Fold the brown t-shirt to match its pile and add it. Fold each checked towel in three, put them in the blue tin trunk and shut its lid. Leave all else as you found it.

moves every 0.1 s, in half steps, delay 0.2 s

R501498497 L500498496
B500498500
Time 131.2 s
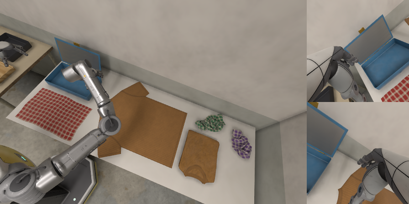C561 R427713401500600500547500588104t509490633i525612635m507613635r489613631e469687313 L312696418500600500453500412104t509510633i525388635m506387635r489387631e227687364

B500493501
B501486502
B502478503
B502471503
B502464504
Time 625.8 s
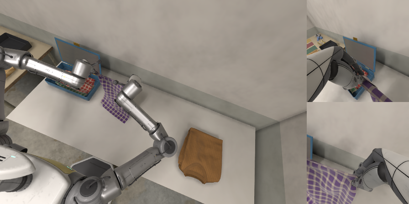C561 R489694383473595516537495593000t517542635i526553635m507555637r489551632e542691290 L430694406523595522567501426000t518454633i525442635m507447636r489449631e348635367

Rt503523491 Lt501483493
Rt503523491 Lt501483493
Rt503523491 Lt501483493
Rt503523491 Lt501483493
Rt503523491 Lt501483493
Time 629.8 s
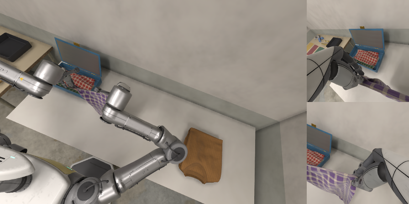C561 R474669347468595501532510594000t517542635i526553636m507555637r489551632e547666282 L414673364513599494555488417000t518454633i525442635m507447636r489449631e333614351

R493504481t503523491e503494489 L489508479496502502500t501483493
R495504487498500501500t503523491e503504496 L492506484t501483493
Rt503523491 Lt501483493
Rt503523491 Lt501483493
Rt503523491 Lt501483493
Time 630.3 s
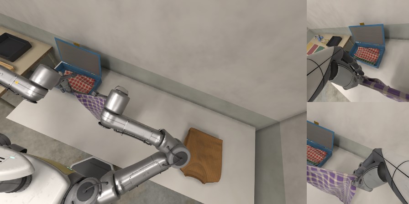C561 R472671343467594499532512594000t517542635i526553636m507555637r489551632e548663278 L411675358512599492553487416000t518454633i525442635m507447636r489449631e331613350

Rt503523491 Lt501483493
Rt503523491 Lt501483493
Rt503523491 Lt501483493
Rt503523491 Lt501483493
Rt503523491 Lt501483493
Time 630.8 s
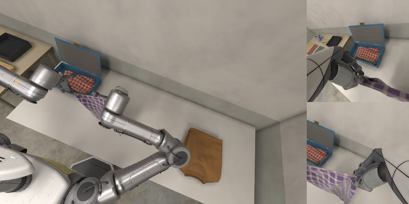C561 R472671342467594498532513594000t517542635i526553636m507555637r489551632e548663278 L411675358512599492553486416000t518454633i525442635m507447636r489449631e331613350

Rt503523491 Lt501483493
Rt503523491 Lt501483493
Rt503523491 Lt501483493
Rt503523491 Lt501483493
Rt503523491 Lt501483493
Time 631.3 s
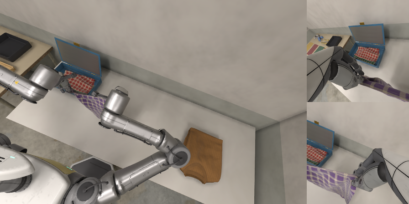C561 R472671342467594498532513594000t517542635i526553636m507555637r489551632e548663278 L411675358512599491553486416000t518454633i525442635m507447636r489449631e331613350

Rt503523491 Lt501483493
Rt503523491 Lt501483493
Rt503523491 Lt501483493
Rt503523491 Lt501483493
Rt503523491 Lt501483493
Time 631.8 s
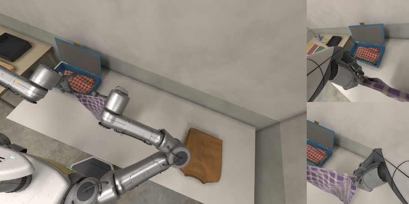C561 R472671342467594498532513594000t517542635i526553636m507555637r489551632e548663278 L411675358512599492553486416000t518454633i525442635m507447636r489449631e331613350

Rt503523491 Lt501483493
Rt503523491 Lt501483493
Rt503523491 Lt501483493
Rt503523491 Lt501483493
Rt503523491 Lt501483493
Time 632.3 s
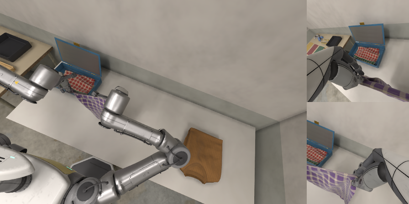C561 R472671342467594498532513594000t517542635i526553636m507555637r489551632e548663278 L411675358512599491553486416000t518454633i525442635m507447636r489449631e331613350

Rt503523491 Lt501483493
Rt503523491 Lt501483493
Rt503523491 Lt501483493
Rt503523491 Lt501483493
Rt503523491 Lt501483493
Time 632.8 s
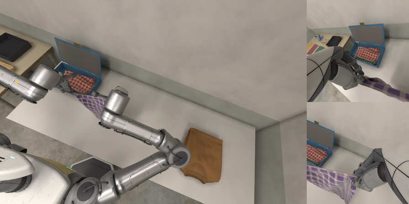C561 R472671342467594498532513594000t517542635i526553636m507555637r489551632e548663278 L411675358512599491553486416000t518454633i525442635m507447636r489449631e331613350

Rt503523491 Lt501483493
Rt503523491 Lt501483493
Rt503523491 Lt501483493
Rt503523491 Lt501483493
Rt503523491 Lt501483493
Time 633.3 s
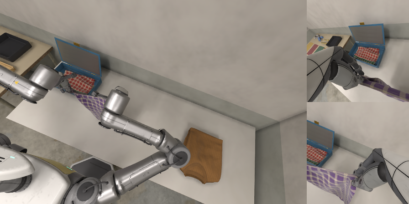C561 R472671342467594498532513594000t517542635i526553636m507555637r489551632e548663278 L411675358512599491553486416000t518454633i525442635m507447636r489449631e331613350

Rt503523491 Lt501483493
Rt503523491 Lt501483493
Rt503523491 Lt501483493
Rt503523491 Lt501483493
Rt503523491 Lt501483493
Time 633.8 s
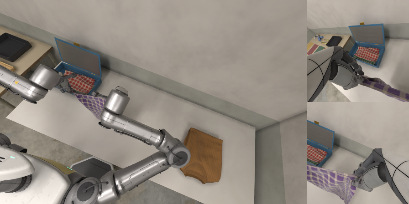C561 R472671342467594498532513594000t517542635i526553636m507555637r489551632e548663278 L411675358512599491553486416000t518454633i525442635m507447636r489449631e331613350

R499498498500498500500t503523491 L495500496t501483493
R499500498498492501500t503523491 L493500481498498501500t501483493
R497500499498486501500t503523491 L489502470496494502500t501483493e504480482
R497500499500484500500t503523491 L490502467496494502500t501483493e506470472
R499500498500484500500t503523491 L491502469497494504500t501483493e508478480
R499502498501486502500t503523491 L491504473497494504500t501483493e509490491
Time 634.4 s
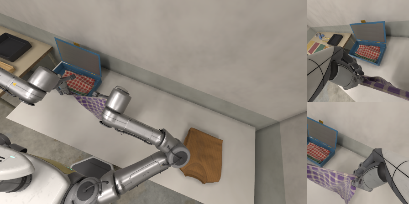C561 R472671342467594495525514596000t517542635i526553636m507555637r489551632e548664278 L410676354511599490556485418000t518454633i525442635m507447636r489449631e331611348

R498502501501488502500t503523491 L492508480496494502500t501483493
R498504501500490500500t503523491 L494508483498494501500t501483493
R498504501502492499500t503523491 L494508488498494501500t501483493
R498504501502494499500t503523491 L494508489t501483493
R500504500t503523491 L496510493498496501500t501483493
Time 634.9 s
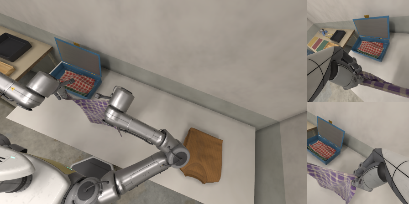C561 R472672342467594491514514598000t517542635i526553636m507555637r489551632e549666278 L409677348511599489560485421000t518454633i525442635m507447636r489449631e333607344

R501508502t503523491 L498514496501496502500t501483493
R503514505t503523491 L499516503501496502500t501483493
R504518512503500501500t503523491 L501518506502496499500t501483493
R506520515504502500500t503523491 L501520511502496499500t501483493
R506520517504502500500t503523491 L502522512503496501500t501483493
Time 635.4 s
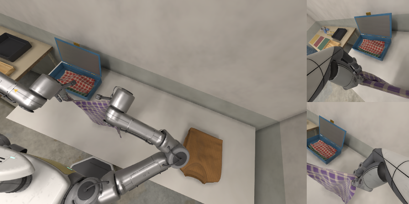C561 R472674343468594492512513599000t517542635i526553636m507555637r489551632e549668278 L409680348511599489563485424000t518454633i525442635m507447636r489449631e335607345

R507520519504502500500t503523491 L503520514504496500500t501483493
R508516520t503523491 L505514518t501483493
R509512522504502500500t503523491 L505512522504496498500t501483493
R509508527t503523491 L508510528505496497500t501483493
R511508530504502500500t503523491 L509510531506496499500t501483493
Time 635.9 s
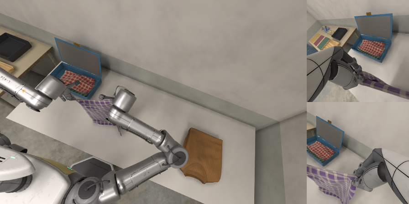C561 R474679348468595495513510599000t517542635i526553636m507555637r489551632e549673278 L411685352512599492565486425000t518454633i525442635m507447636r489449631e337609347

R514508531t503523491 L509510534506496499500t501483493
R514508531504502500500t503523491 L509510536t501483493
R514508531t503523491 L509508536504498498500t501483493
R511510530504502498500t503523491 L509510536505498497500t501483493
R513510529506502499500t503523491 L510512533505498497500t501483493
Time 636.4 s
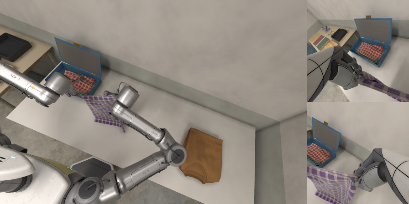C561 R477681356468595498514507599000t517542635i526553636m507555637r489551632e549676280 L414688361513599496567488426000t518454633i525442635m507447636r489449631e339612351

R512512528t503523491 L510512533506498499500t501483493
R512514528504502500500t503523491 L510512533t501483493
R513514529504504498500t503523491 L510514533504498498500t501483493
R511514530504504498500t503523491 L509516534505496497500t501483493
R511514530504504500500t503523491 L509516534t501483493
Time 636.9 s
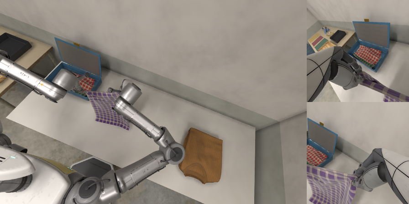C561 R480685364469595502515503599000t517542635i526553636m507555637r489551632e548679282 L418691370515599500568490427000t518454633i525442635m507447636r489449631e342616354

R512516528503504501500t503523491 L509516534504498500500t501483493
R514518527502504499500t503523491 L510516533t501483493
R512518528504504498500t503523491 L510518533505500497500t501483493e514514513
R511516526504504500500t503523491 L507516530t501483493
R506510515t503523491 L502510517t501483493
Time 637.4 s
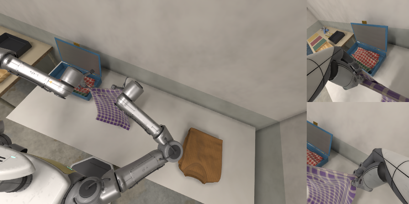C561 R484689372470595504518501598000t517542635i526553635m507555637r489551632e546682284 L421695380516599503569491428000t518454633i525442635m507447636r489449631e345620358

Rt503523491 Lt501483493
R500500500t503523491 L497500499t501483493
Rt503523491 Lt501483493
Rt503523491 Lt501483493
Rt503523491 Lt501483493
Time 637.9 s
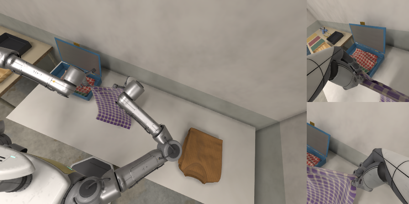C561 R485691375469595506519500598000t517542635i526553635m507555637r489551632e546684285 L422697383517598504569491428000t518454633i525442635m507447636r489449631e346621359

Rt503523491 Lt501483493
Rt503523491 Lt501483493
Rt503523491 Lt501483493
Rt503523491 Lt501483493
Rt503523491 Lt501483493
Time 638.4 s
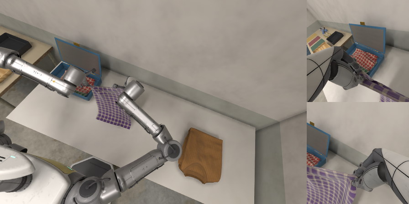C561 R485691375469595506519500598000t517542635i526553635m507555637r489551632e546684285 L422697383517598504569491428000t518454633i525442635m507447636r489449631e346621359

Rt503523491 Lt501483493
Rt503523491 Lt501483493
Rt503523491 Lt501483493
Rt503523491 Lt501483493
Rt503523491 Lt501483493
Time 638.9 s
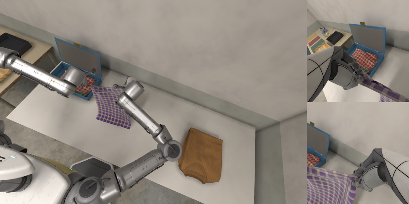C561 R485691375469595506519500598000t517542635i526553635m507555637r489551632e546684285 L422697383517598504569491428000t518454633i525442635m507447636r489449631e346621359

Rt503523491 Lt501483493
Rt503523491 Lt501483493
Rt503523491 Lt501483493
Rt503523491 Lt501483493
Rt503523491 Lt501483493
Rt503523491 Lt501483493
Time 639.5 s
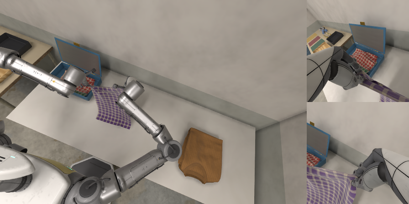C561 R485691375469595506519500598000t517542635i526553635m507555637r489551632e546684285 L422697383517598504569491428000t518454633i525442635m507447636r489449631e346621359

Rt503523491 Lt501483493
R506502499500502500500t503523491 L504502507503498501500t501483493
R513504500502504499500t503523491 L513504516t501483493
R520508503502506499500t503523491 L521508523504498498500t501483493
R523514506502508499500t503523491 L523512527505498497500t501483493
R522518509504506500500t503523491 L521516527506500499500t501483493
R519518510504506500500t503523491 L519516528506500499500t501483493
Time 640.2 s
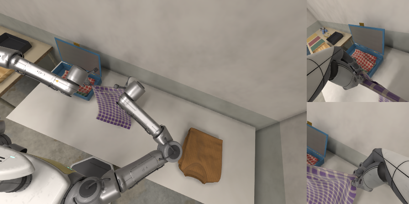C561 R487692376470595507521499598000t517542635i526553635m507555637r489551632e546685284 L425697386517598506569492428000t518454633i525442635m507447636r489449631e349622360

R518520513504506500500t503523491 L520520530505500497500t501483493
R518524518505506497500t503523491 L520524535507498496500t501483493
R520532521507506496500t503523491 L518532536510500497500t501483493
R520540526508506498500t503523491 L519538537510500497500t501483493
R520544530508506498500t503523491 L521544541510500497500t501483493
